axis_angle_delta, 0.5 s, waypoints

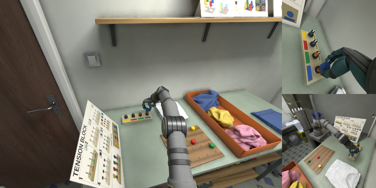R 666 -92 893, 0 -1 -100, 82 57 0, 29, tips 13 18 105, 20 60 106, 5 60 105. Base. Camera 26 135 1482, 80 -22 -56, -27 -96 0

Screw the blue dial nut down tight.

position: 0.0 -0.1 -0.1; rotation: 0.09 0.04 1.00 1.6; gripper: 0.8; thumb: 0.0 0.4 0.0; index: 0.0 -0.7 0.0; middle: 0.0 -0.6 0.0
base: 0.0 0.0 0.0
